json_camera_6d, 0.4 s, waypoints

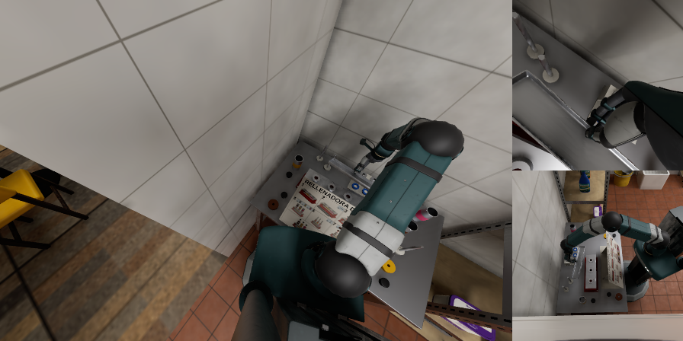R 520 5 887, -44 75 49, 59 -17 79, 0, tips 15 40 124, 23 54 125, 5 53 125. Base. Camera 931, 0 -51 -86
{"arm": {"position": [0.520, 0.005, 0.887], "rotation": [-0.677, -0.636, 0.372, 0.594, -0.173, 0.785], "gripper": 0.000, "thumb": [0.015, 0.040, 0.124], "index": [0.023, 0.054, 0.125], "middle": [0.005, 0.053, 0.125]}, "base": [0.000, 0.000, 0.000]}

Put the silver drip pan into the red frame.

{"arm": {"position": [0.473, 0.007, 0.948], "rotation": [-0.780, -0.539, 0.318, 0.502, -0.236, 0.832], "gripper": 0.000, "thumb": [0.016, 0.057, 0.117], "index": [0.021, 0.045, 0.121], "middle": [0.005, 0.045, 0.121]}, "base": [0.000, 0.000, 0.000]}
